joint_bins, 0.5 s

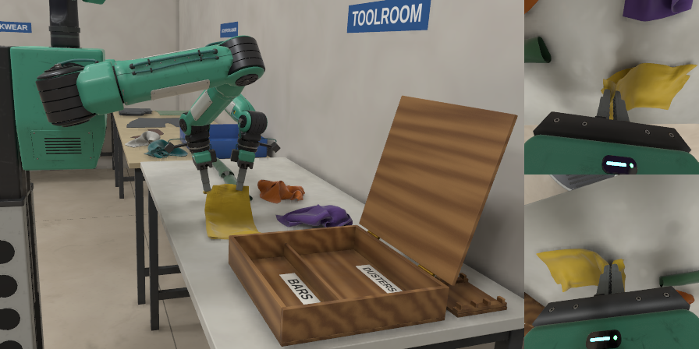R joints 104 1 -119 110 82 -62 112, 443 73 952, 18 0 -98, 2 100 0, 2. L joints 97 21 -116 95 -76 71 57, 548 70 951, -17 2 -99, -18 -98 1, 7. Torso joints 703. Base. Camera 175 -1433 1378, 28 93 -24, 96 -28 4

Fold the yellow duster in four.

141 167 129 161 118 143 127 6 138 97 131 112 140 150 154 14 129 128 128 128
